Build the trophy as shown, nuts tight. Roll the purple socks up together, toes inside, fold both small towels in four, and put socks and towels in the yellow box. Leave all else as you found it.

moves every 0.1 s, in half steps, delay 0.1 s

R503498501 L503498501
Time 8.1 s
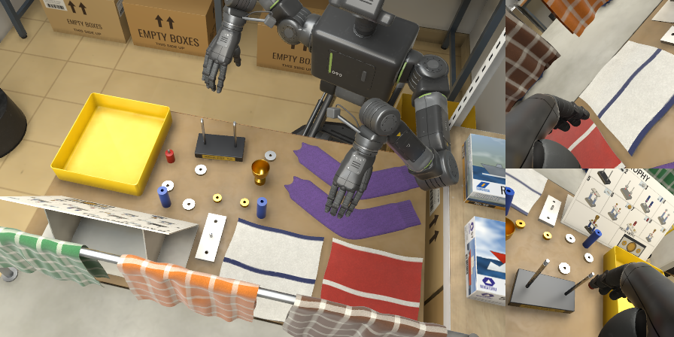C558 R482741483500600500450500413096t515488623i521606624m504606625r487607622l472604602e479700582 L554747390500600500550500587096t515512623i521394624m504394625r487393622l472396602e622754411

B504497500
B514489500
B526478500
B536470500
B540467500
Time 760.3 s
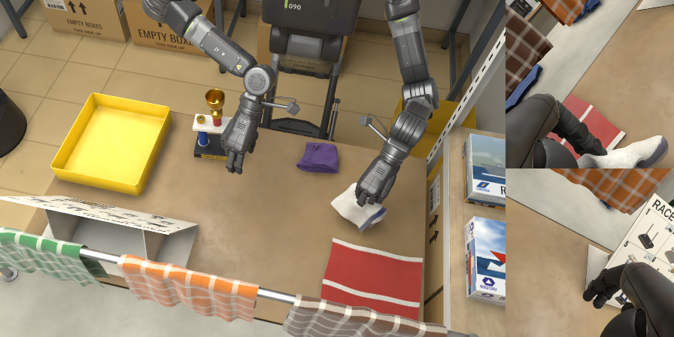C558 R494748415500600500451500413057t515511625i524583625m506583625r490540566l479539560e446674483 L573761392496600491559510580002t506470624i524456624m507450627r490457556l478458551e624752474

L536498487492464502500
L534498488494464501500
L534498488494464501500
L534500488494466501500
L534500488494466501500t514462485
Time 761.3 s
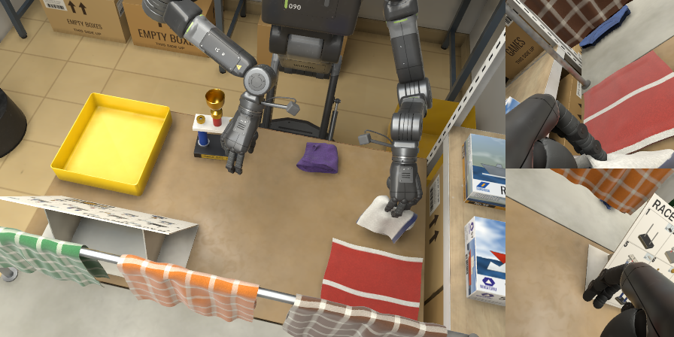C558 R494748415500600500451500413057t515511625i524583625m506583625r490540566l479539560e446674483 L591762384502598479502521598000t502468624i523458623m507449628r490457556l478458551e622757480

L530500489494470501500i496509495
L524498490494474501500
L520496491496476501500
L517496494496480499500
L512500497496486499500
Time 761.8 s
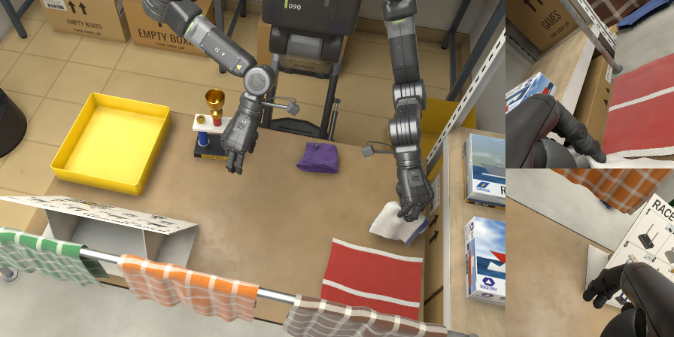C558 R494748415500600500451500413057t515511625i524583625m506583625r490540566l479539560e446674483 L598762381506597476477525594000t501468623i522458622m507449628r490457556l478458551e618758480

L504508507491492498500
L498514517486496495500
L492518527482500492500
L491520531480500493500
L490520533480500495500
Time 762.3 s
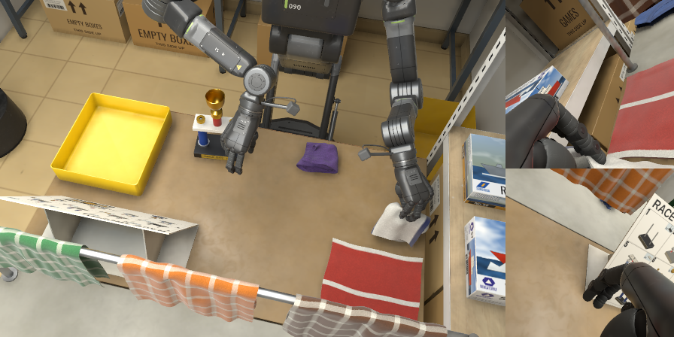C558 R494748415500600500451500413057t515511625i524583625m506583625r490540566l479539560e446674483 L599765382510594468472534590000t500467623i522458622m507448628r490457556l478458551e618762485

L488516534482500494500
L486516536483500496500
L487516538485500496500
L489516540487500497500i496510495
L489516538489500497500
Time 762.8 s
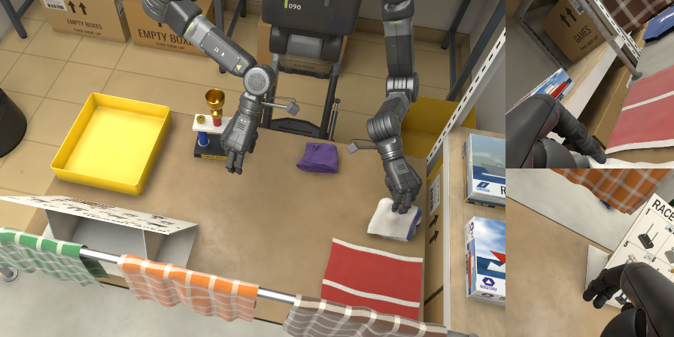C558 R494748415500600500451500413057t515511625i524583625m506583625r490540566l479539560e446674483 L597770390514587454474548583000t500467623i522458623m507448628r490457556l478458551e619768498

L488518536491500496500
L488522534493500496500i496509495
L490524533493500498500
L489526531
L491526529496500499500
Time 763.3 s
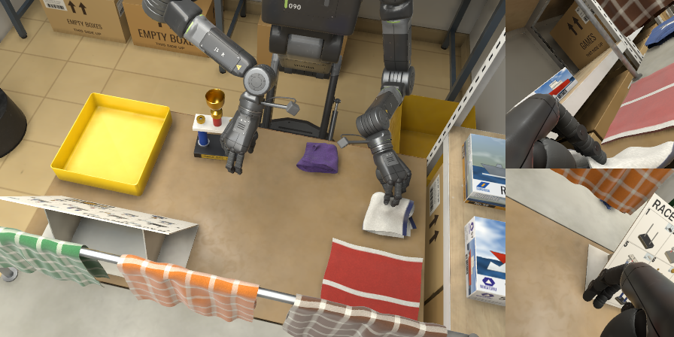C558 R494748415500600500451500413057t515511625i524583625m506583625r490540566l479539560e446674483 L594775399517583447475555579000t500466623i522458622m507448628r490457556l478458551e618771510

L492528527
L492530527
L492532527
L494530524
L495530520
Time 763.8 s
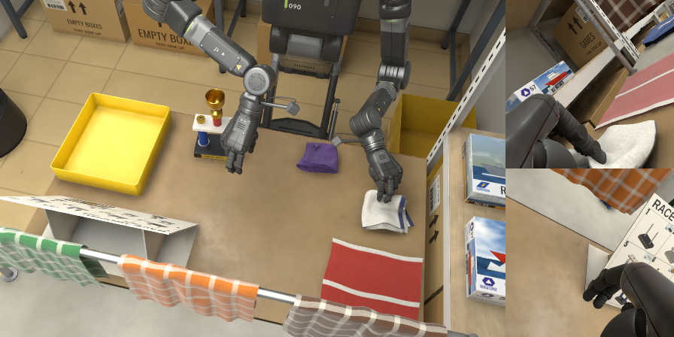C558 R494748415500600500451500413057t515511625i524583625m506583625r490540566l479539560e446674483 L592782405517582446476557578000t500466623i522458623m507448628r490457556l478458551e617773518

L494526518
L495520514
L496514509
L498512507
hold
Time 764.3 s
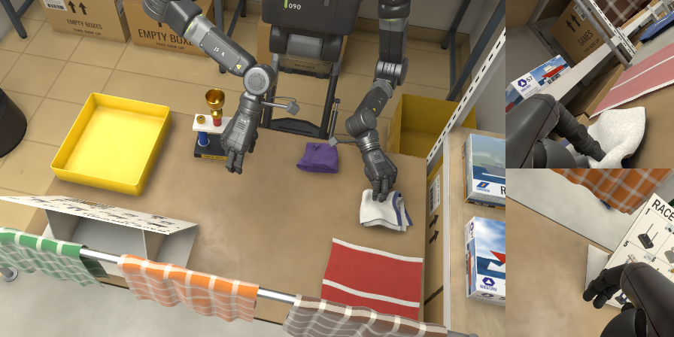C558 R494748415500600500451500413057t515511625i524583625m506583625r490540566l479539560e446674483 L591788408517582445476558578000t501466623i522458623m507448628r490457556l478458551e616773523

L501506504
hold
hold
L498504509504500501500t517466487
L497504513509500502500t516476493i499501499m498512491r500501502l500501501
L497502513511500503500t514497500i503483504m499494497r500501503l501501503
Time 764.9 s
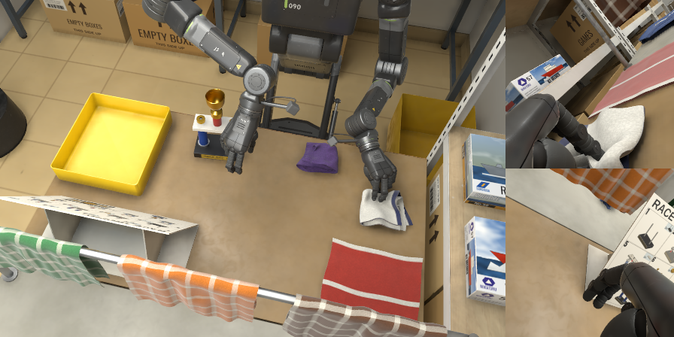C558 R494748415500600500451500413057t515511625i524583625m506583625r490540566l479539560e446674483 L591788409517582445476557578000t501466623i522458623m507447628r490457556l478458551e616773523

L498500509513500503500t514512502i503475502m500484497r500502508l501503506
L499498506511498503500t514515502i501476501m500484498r500501505l501502507
L499496504511500503500t509514500i499481498m500485498e507498486
L497494511511500503500t503506500i498492500m500493500r500500502
L494496518511500503500t501504500i499498500m500499500l500500501
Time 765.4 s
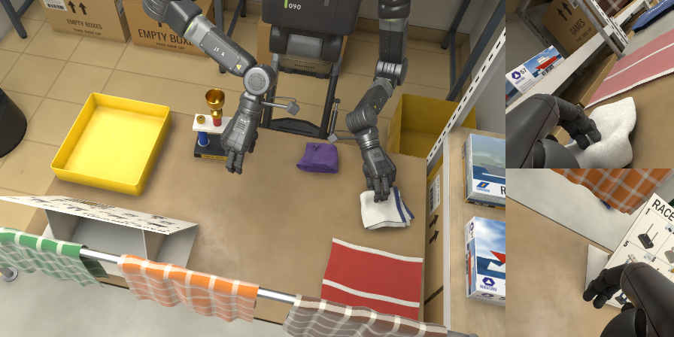C558 R494748415500600500451500413057t515511625i524583625m506583625r490540566l479539560e446674483 L590788412515587453474549583033t516477624i524429625m506429625r490459563l479461558e616773522

L493496522511500503500t499500500i500502501r500500502l500500501
L494496524511500503500t498498500
L494496524509500504500r500501501
L493496522509500504500r500501501
L493496520
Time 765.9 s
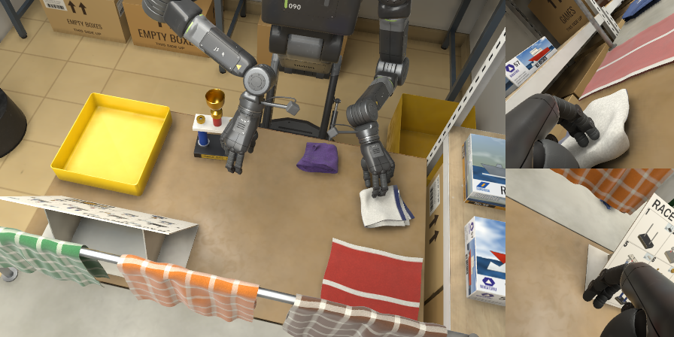C558 R494748415500600500451500413057t515511625i524583625m506583625r490540566l479539560e446674483 L589788417512592461473540587036t515479624i524428626m506427625r490459565l479461560e617773523

L495496520
L495498520
L495500520
L493500520
L493498520
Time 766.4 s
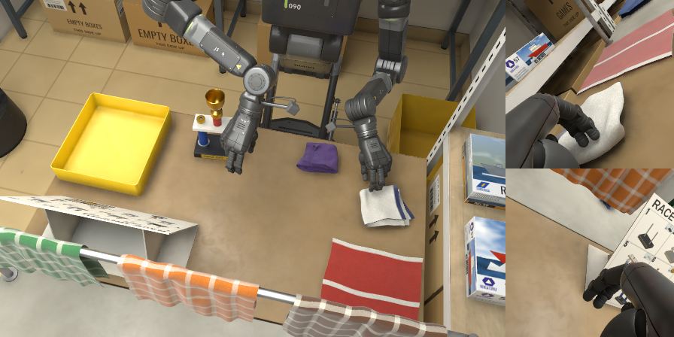C558 R494748415500600500451500413057t515511625i524583625m506583625r490540566l479539560e446674483 L587788422511593464473538588036t515478624i524428626m506427625r490460566l479461560e616773526

L495498520
L494496518
L495488514
L498478507
L500466502e503500485
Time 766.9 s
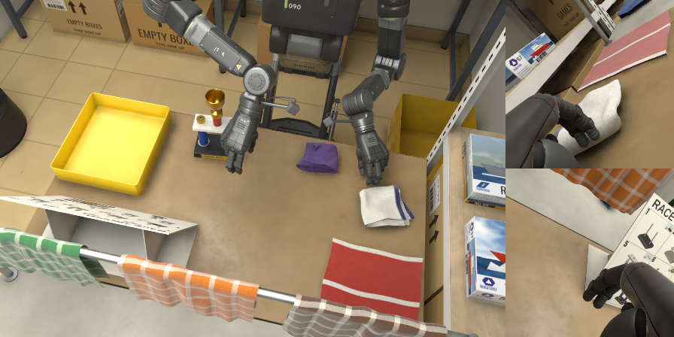C558 R494748415500600500451500413057t515511625i524583625m506583625r490540566l479539560e446674483 L586787426511593464473538588036t515478624i524428626m506427625r490460566l479461560e616773529

L500452500e501500477
L500440498e495500470
L500434500e490500467
L500436500
L500444502
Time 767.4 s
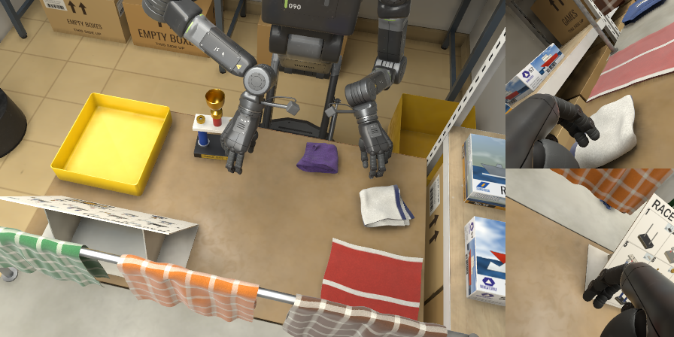C558 R494748415500600500451500413057t515511625i524583625m506583625r490540566l479539560e446674483 L585775426511593464473538588036t515478624i524428626m506427625r490460566l479461560e615774524

L500464502
hold
hold
hold
R497488503 L497500488502502500500t500506500i500494500m500495501
